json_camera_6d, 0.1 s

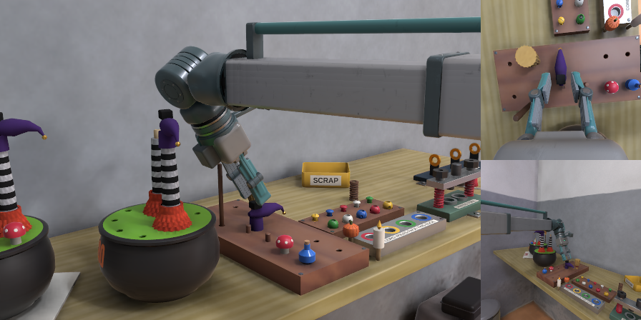R 21 52 914, 44 76 48, 56 19 -81, 33. Camera 1152, -3 -97 -24
{"arm": {"position": [0.021, 0.052, 0.914], "rotation": [0.703, -0.621, 0.345, 0.560, 0.186, -0.807], "gripper": 0.033}}

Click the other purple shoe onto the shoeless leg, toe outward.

{"arm": {"position": [0.028, 0.063, 0.922], "rotation": [0.704, -0.621, 0.345, 0.560, 0.186, -0.807], "gripper": 0.033}}
